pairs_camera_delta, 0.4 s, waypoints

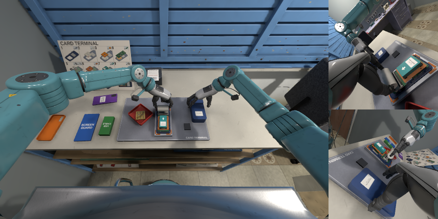R 192 -22 663, -1 58 81, -100 0 -2, 92, tips 15 -7 124, 21 100 126, 4 100 125. L -6 -17 624, 2 58 81, -100 0 2, 34, tips 15 -13 125, 15 -80 125, 7 -43 65. Base. Head 0 54. Camera 599, 0 -58 -81

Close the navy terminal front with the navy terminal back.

R: position x=+0 y=+15 z=+21 rotation rx=+0.0 ry=+0.3 rz=+0.4 grip=+1 thumb thumb_x=+0 thumb_y=+1 thumb_z=+0 index index_x=+0 index_y=+0 index_z=+0 middle middle_x=+0 middle_y=+0 middle_z=+0 | L: position x=+0 y=+8 z=+11 rotation rx=+0.0 ry=-0.6 rz=+0.5 grip=-15 thumb thumb_x=+1 thumb_y=-6 thumb_z=-1 index index_x=+1 index_y=+7 index_z=-1 middle middle_x=+0 middle_y=+0 middle_z=+0 | base forward=+0 left=+0 turn_left=+0.0
